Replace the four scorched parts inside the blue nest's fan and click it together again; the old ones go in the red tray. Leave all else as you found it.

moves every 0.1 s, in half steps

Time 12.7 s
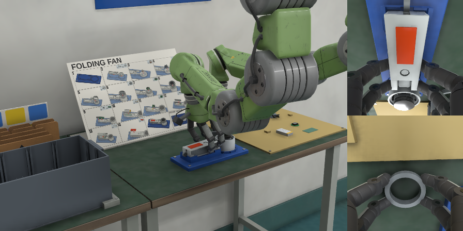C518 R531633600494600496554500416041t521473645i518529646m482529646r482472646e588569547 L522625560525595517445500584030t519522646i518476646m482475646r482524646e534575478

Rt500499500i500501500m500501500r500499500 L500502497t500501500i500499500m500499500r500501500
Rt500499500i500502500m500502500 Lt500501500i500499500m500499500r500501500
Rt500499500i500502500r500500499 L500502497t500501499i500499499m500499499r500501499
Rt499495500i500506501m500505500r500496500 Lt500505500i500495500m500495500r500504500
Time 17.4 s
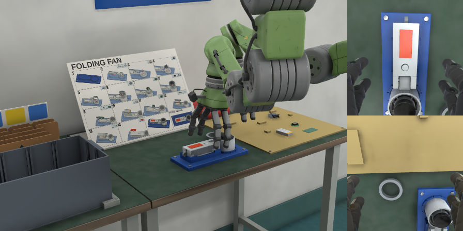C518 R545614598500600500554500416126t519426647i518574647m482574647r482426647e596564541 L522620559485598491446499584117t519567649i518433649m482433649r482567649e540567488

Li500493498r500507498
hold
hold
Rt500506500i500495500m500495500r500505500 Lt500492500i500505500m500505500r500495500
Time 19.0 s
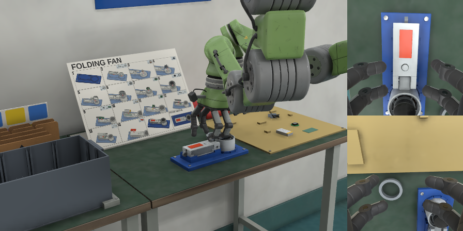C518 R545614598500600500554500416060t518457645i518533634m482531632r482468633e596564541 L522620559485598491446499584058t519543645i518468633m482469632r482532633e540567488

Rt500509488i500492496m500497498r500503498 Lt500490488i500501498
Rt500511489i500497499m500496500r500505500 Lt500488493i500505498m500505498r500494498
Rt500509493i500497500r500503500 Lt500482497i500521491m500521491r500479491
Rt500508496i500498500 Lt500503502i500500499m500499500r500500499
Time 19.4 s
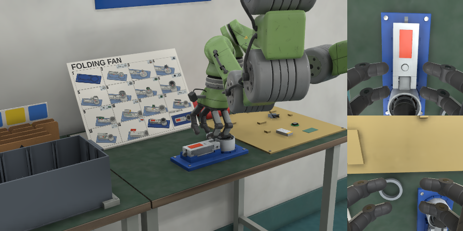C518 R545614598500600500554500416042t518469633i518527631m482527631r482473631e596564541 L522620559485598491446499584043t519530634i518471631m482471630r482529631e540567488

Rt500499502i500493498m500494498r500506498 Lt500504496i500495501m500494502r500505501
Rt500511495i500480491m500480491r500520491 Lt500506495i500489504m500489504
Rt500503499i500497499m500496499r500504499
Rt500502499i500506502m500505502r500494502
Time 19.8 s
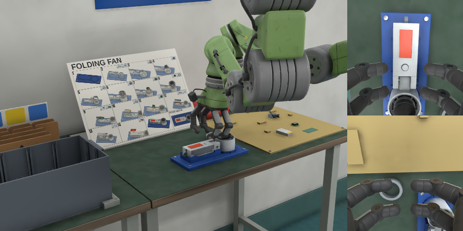C518 R545614598500600500554500416019t518479629i518513626m482513626r482487626e596564541 L522620559485598491446499584044t519531631i518470630m482470631r482529630e540567488

Ri500511505
Rm500507502r500493502
hold
hold
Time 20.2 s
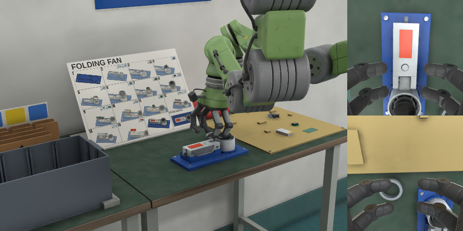C518 R545614598500600500554500416032t518476631i518524631m482524630r482476630e596564541 L522620559485598491446499584045t519531630i518470631m482470631r482530630e540567488

L497510497
L497522497
L499526496
L500522497500500500500
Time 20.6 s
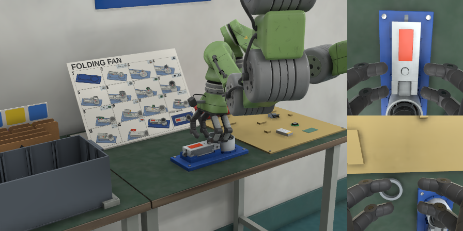C518 R545614598500600500554500416033t518476631i518524631m482524630r482476630e596564541 L521625559485598491446500584045t519531630i518470631m482470631r482530630e540568488

L500514497
hold
L502498499500500500500
hold
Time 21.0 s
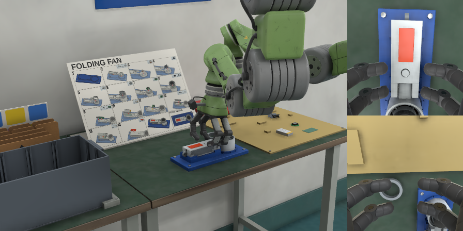C518 R545614598500600500554500416033t518476631i518524631m482524630r482476630e596564541 L522626559485598490446500584045t519531630i518470631m482470631r482530630e540569488

hold
Lt500496500i500503500m500503500r500497500
Lt500493500i500505500m500505500r500495500
Li500505500m500505500
Li500505500m500505500r500495500
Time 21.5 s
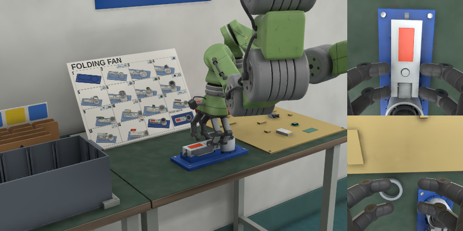C518 R545614598500600500554500416033t518476631i518524631m482524630r482476630e596564541 L522626559485598490446500584035t519525630i518474631m482474631r482526630e540569488

Lt500498500r500497500
Lt500502500i500502499m500503499r500497499
Lt500501499i500504498m500505498r500495498
hold
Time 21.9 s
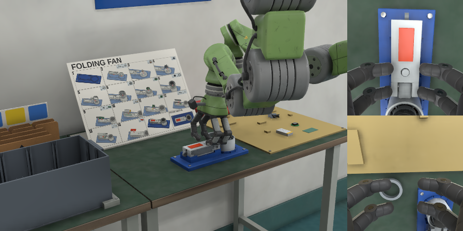C518 R545614598500600500554500416033t518476631i518524631m482524630r482476630e596564541 L522626559485598491446500584031t519525630i518478629m482475630r482525630e540569488

Lt500497499i500504499m500507498r500493498
hold
hold
Li500501500
Lt500501501i500496502m500502500r500498500
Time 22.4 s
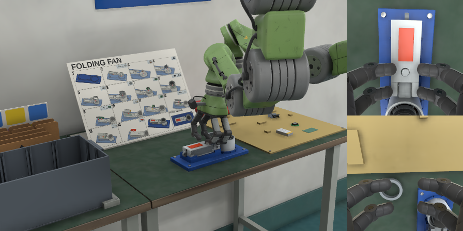C518 R545614598500600500554500416033t518476631i518524631m482524630r482476630e596564541 L522626559485598491446500584025t519522629i518481629m482475630r482525630e540569488

Lt500499501i500498502m500501500r500500501
Lt500500501i500501500m500503499r500497499
L500500497t500498499i500506498m500506498r500494498
L500498497
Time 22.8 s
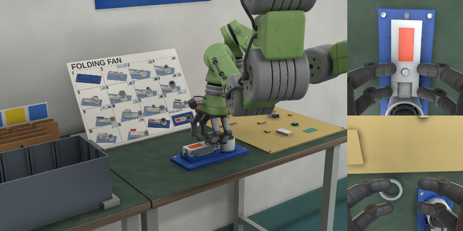C518 R545614598500600500554500416033t518476631i518524631m482524630r482476630e596564541 L522626559485598491446500584023t519521630i518482629m482475630r482525630e540569488

L500496497
L499492498i500501500
L499490498t500499500i500501500m500507498r500493498
L500488497t500498500i500502499m500508497r500492497
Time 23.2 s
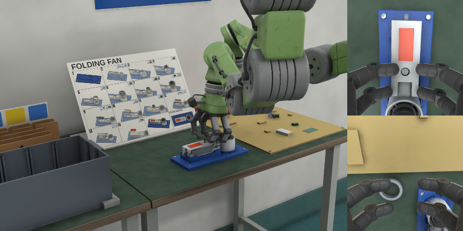C518 R545614598500600500554500416033t518476631i518524631m482524630r482476630e596564541 L521624559485598491446500584019t519520629i518485628m482476631r482525631e540568488

L500488497i500503499m500509497r500491497
L500486497t500498499m500509496r500491496
L500486497t500502502i500493503m500504500r500496500
Lm500505500r500495500
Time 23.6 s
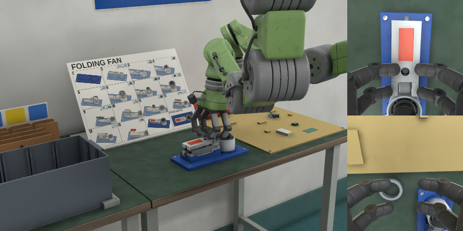C518 R545614598500600500554500416033t518476631i518524631m482524630r482476630e596564541 L521622559485598491446500584020t519520630i518484629m482476631r482524631e540567488

hold
Lm500506499r500494499
hold
Lm500507498r500493498
Lm500508497r500492497
Lm500508496
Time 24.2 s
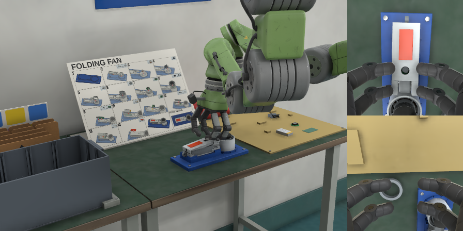C518 R545614598500600500554500416033t518476631i518524631m482524630r482476630e596564541 L521622559485598490446500584026t519521631i518479631m482476632r482524632e540567488

L491492502m500509496r500491496
L477484506
L449484517498500501500m500510495r500490495
L416494531
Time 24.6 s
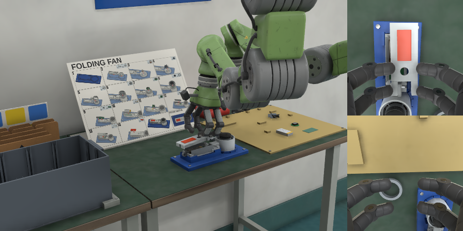C518 R545614598500600500554500416033t518476631i518524631m482524630r482476630e596564541 L514619562485598490446500584026t519521631i518479631m482476632r482524632e538565491

L393504540500500503500m500511495r500489495
L384510542500500503500m500512494r500489494
R497498484 L392528536500500503500r500488494
R493498464 L409554529m500513494
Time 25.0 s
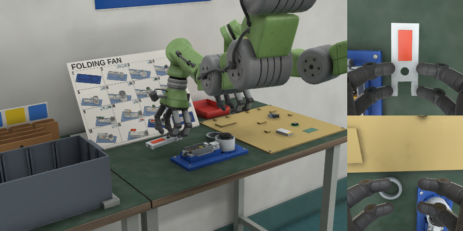C518 R545614598500600500554500416033t518476631i518524631m482524630r482476630e596564541 L493623569484598488445501584026t519521631i518479631m482476632r482524632e528560503

R486500436 L440564516m500513493r500487493
R477500410 L472556507m500514493
R471506397e517504457 L494538499r500486493
R468514396 Lm500515493r500485493
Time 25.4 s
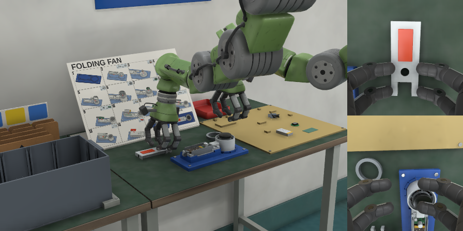C518 R540615579500600501554500416033t518476631i518524631m482524630r482476630e599565532 L485634572484598488445501584026t519521631i518479631m482475632r482524631e523559508

R471520415 L503506497m500516492r500485493
R478526443
R486520467 Lm500517492r500484492
Lr500483492
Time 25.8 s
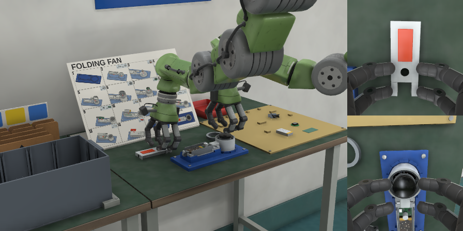C518 R535619568500600500554500416033t518476631i518524631m482524630r482476630e601568528 L485634572483598489446500584026t519521631i518479631m482475631r482524631e523559508

L502504496m500518491
Lm500519491r500483492
Lr500482492
Lm500520491
L500498497500500500500m500521490r500481491
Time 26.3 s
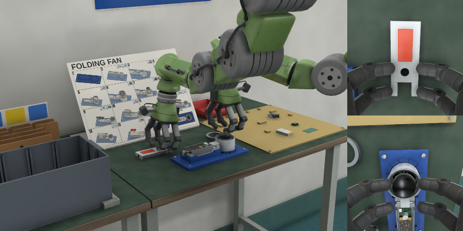C518 R536619568500600500554500416033t518476631i518524631m482524630r482476630e601568528 L485634572484598489446500584026t519521631i518479631m482475631r482524631e523559508

hold
Lm500522490r500480491
L502500499m500522489r500479490
Lm500523489
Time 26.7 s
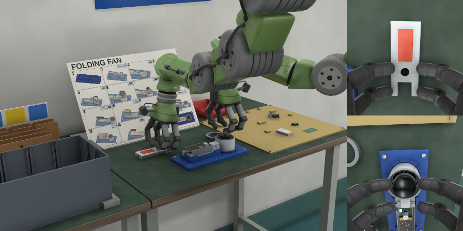C518 R535619568500600500554500416033t518476631i518524631m482524630r482476630e601568528 L485634572484598489446500584026t519521631i518479631m482475631r482524631e523559508

Lt500505500i500494500m500517490r500484491
Lt500509500i500490500m500513491r500489492
Lm500512491r500490492
Lm500511492r500491493
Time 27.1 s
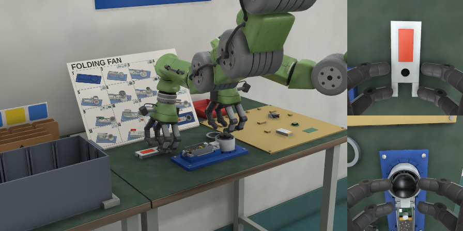C518 R535619568500600500554500416033t518476631i518524631m482524630r482476630e601568528 L485634572484598489446500584041t519529631i518471631m482476629r482525630e523559508

Lm500509494r500491494
Lm500508495r500491495
Lm500506496r500492496
Lm500505497r500493497
Lm500504498r500494497
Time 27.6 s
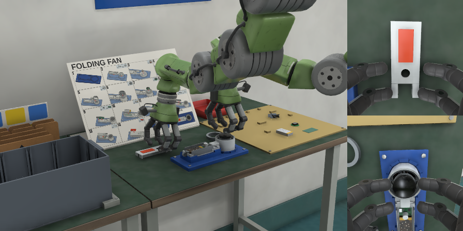C518 R535619568500600500554500416033t518476631i518524631m482524630r482476630e601568528 L485634572484598489446500584045t519530631i518469631m482476628r482526628e523559508

Lm500503499r500495498
Lm500502499r500496499
Lm500501500r500497500
Lr500498500
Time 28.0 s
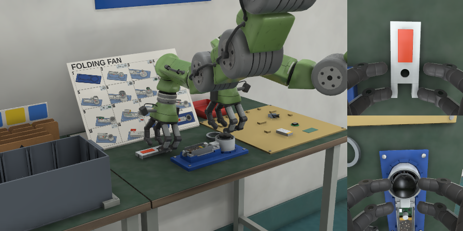C518 R535619568500600500554500416033t518476631i518524631m482524630r482476630e601568528 L485634572484598489446500584045t519530631i518469631m482475628r482525628e523559508

Lt500502500i500498500m500498501r500501501
Lm500496502r500503501
Lm500495502r500505502
Lm500494502r500506502
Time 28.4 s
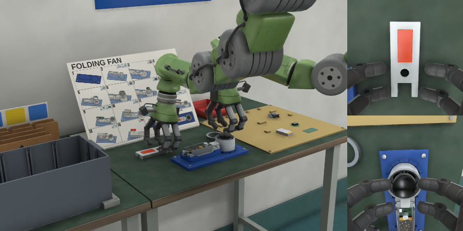C518 R535619568500600500554500416033t518476631i518524631m482524630r482476630e601568528 L485634572484598489446500584048t519532631i518468631m482472630r482527630e523559508

Lr500505502
Lm500497501
hold
Lr500501500
hold
R502504499 L500492497
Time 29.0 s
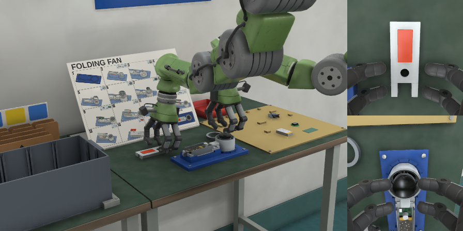C518 R535619568500600500554500416033t518476631i518524631m482524630r482476630e601568528 L485634572484598489446500584049t519532631i518468631m482468631r482532631e523559508

R500514500 L502474496
R500522500 L504450489
R500526500 L510426468
R502522499 L515414443498500501500
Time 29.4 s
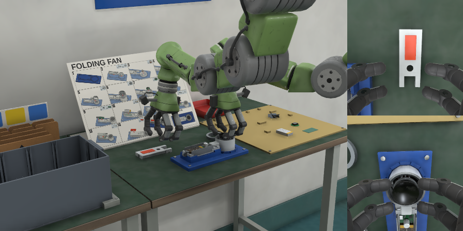C518 R535624569500600500554500416033t518476631i518524631m482524630r482476630e601570528 L486623568483598490446499584049t519532631i518468631m482468631r482532631e524560504

R502512499 L519420419
R500502497 L521436410
L518456425
L513472450
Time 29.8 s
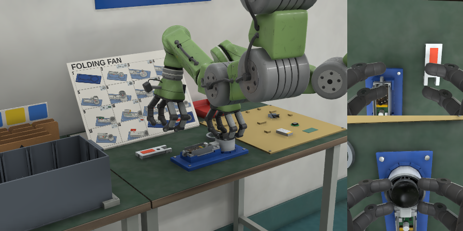C518 R535625568500600500554500416033t518476631i518524631m482524630r482476630e601570528 L490611553483598490446499584049t519532631i518468631m482468631r482532631e529562489

L506488476
hold
hold
hold
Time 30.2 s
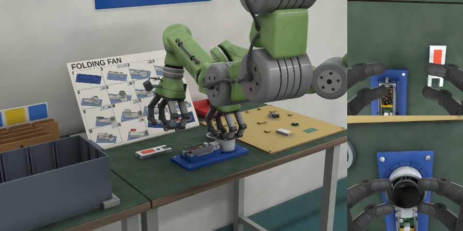C518 R535625569500600500554500416033t518476631i518524631m482524630r482476630e601570528 L490610551483598489446500584049t519532631i518468631m482468631r482532631e530562487

Rt500505500i500496500m500496500r500504500
Rt500506500i500495500m500495500r500505500
Ri500495500 L500498497
Rt500503500i500495500m500495500r500505500
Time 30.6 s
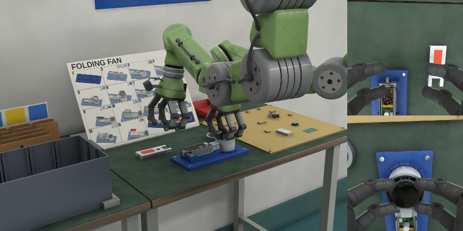C518 R535625568500600500554500416022t518481631i518520631m482520630r482480630e601570528 L490610551483598489446500584049t519532631i518468631m482468631r482532631e530562488

Ri500495500m500495500r500505500
Rt500502500i500495500m500495500
Rt500499499i500498499m500498499r500501499
Rt500503497i500493496m500493496r500507496
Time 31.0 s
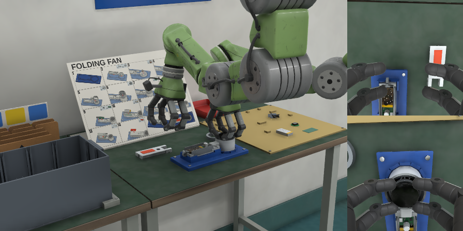C518 R535625568500600500554500416020t518481631i518517631m482518631r482482631e601570528 L490610551483598489446500584049t519532631i518468631m482468631r482532631e530562488

Rt500507495i500487492m500487492r500513492
Rt500509495i500485492m500486492r500516492
Ri500486492
hold
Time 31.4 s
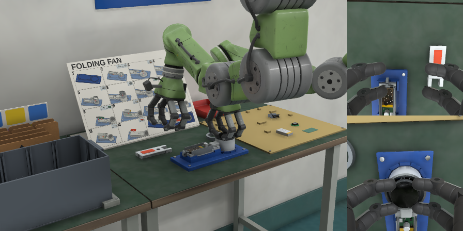C518 R535625568500600500554500416019t519482630i518517630m482517630r482482630e601570528 L490610551483598489446500584049t519532631i518468631m482468631r482532631e530562488

hold
Lt500499501i500500501m500500501r500500501
Lt500486508i500499509m500499508r500496508
Lt500466512i500512518m500512518r500488518
Lt500449507i500518522m500518522r500481521
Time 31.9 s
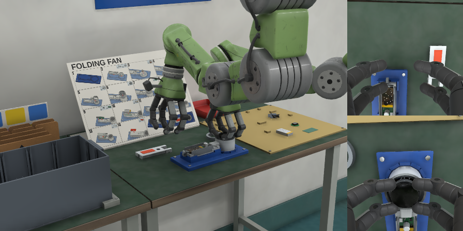C518 R535625568500600500554500416019t519482630i518517630m482517630r482482630e601570528 L490610551483598489446500584036t519519640i518467640m482467640r482530640e530562488

Lt500442492i500525514m500525515r500480515
Li500517506m500517506r500485506
Lt499475487i500512501m500510501r500491501
Lt499484487i500517499m500505500r500494500
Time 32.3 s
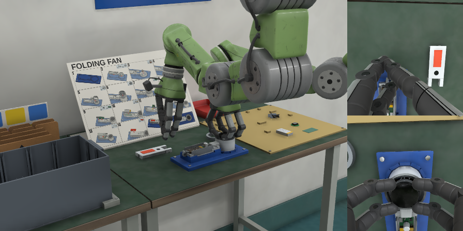C518 R535625568500600500554500416019t519482630i518517630m482517630r482482630e601570528 L490610551483598489446500584000t519475643i518467657m482488656r482512655e530562488

Lt497493494i500521495m500506495r500494495
Lt490506499i500531481m500507482r500493482
Lt485520503i500523462m500502463r500495464
Lt486520502i500517455m500496458r500501459
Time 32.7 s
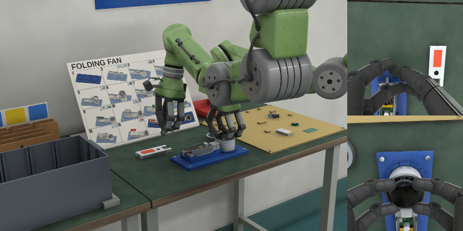C518 R535625568500600500554500416019t519482630i518517630m482517630r482482630e601570528 L490610551483598489446500584000t510484644i518479647m482494640r482506640e530562488

Li500509464m500495469r500505472
Lt496509500i500497486m500497488
Lt497505500i500496497m500498495r500505497
Rt500508496r500516491 Lt498502500i500499497r500502496
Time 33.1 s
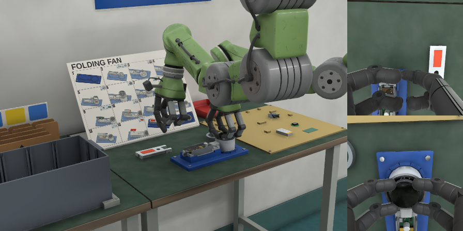C518 R535625568500600500554500416019t519482630i518517630m482517630r482482630e601570528 L490610551483598489446500584000t500502646i518488612m482489610r482511611e530562488

R502494499 L505498493503500500500
R502478496500496500500 L515498480511500504500t500500501
R502464490500484500500 L528498461525500508500t500500501
R501466473501456502500 L544496437539500512500
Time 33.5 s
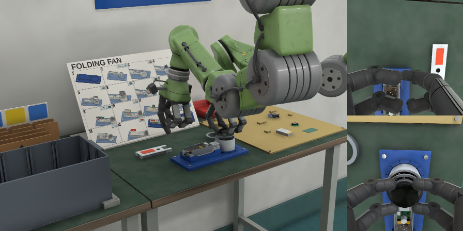C518 R535620567500600500561500421019t519482630i518517630m482516630r482482630e601569528 L494610546479598501446488583000t500501647i518488609m482489608r482511608e533566479

R503480456500432500500 L557494421547498516500t500499500i500501499
R502490449500422500500 L562494415550498516500t500499500
R503494451500420500500 L564498415553498516500
R502498449500416500500 L576512429552498519500
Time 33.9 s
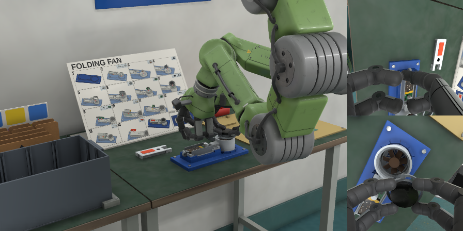C518 R536618557500600500594500466019t519482630i518517630m482516630r482482630e604566525 L507608530467588535449452571000t500500647i518489608m482489608r482511608e547577444

R500502448500410500500 L590528446550498523500
R499516446500408500500 L598546468545500525500
R499532446500410500500 L599558485539502525500
R497554450499418498500 L594562497532502523500
